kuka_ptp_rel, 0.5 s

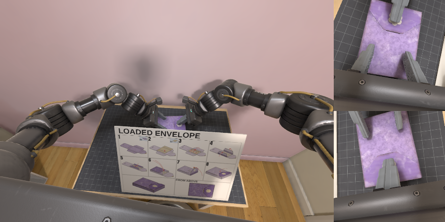R joints 70 16 -96 74 -47 12 -135, 535 6 40, -11 60 -79, 98 18 0, 0. L joints 48 31 -62 92 -59 -12 -131, 519 85 38, 11 -61 -78, -98 -18 0, 56. Torso joints 784. Base. Camera 121 10 673, 60 9 -80, 15 -99 0

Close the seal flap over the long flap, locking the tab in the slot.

R: PTP_REL {A1 2.05, A2 2.26, A3 1.60, A4 4.42, A5 -1.55, A6 -0.02, A7 2.33}
R: GRIP(15.0)
L: PTP_REL {A1 2.01, A2 1.63, A3 1.25, A4 4.41, A5 -2.93, A6 0.40, A7 4.52}
L: GRIP(58.9)
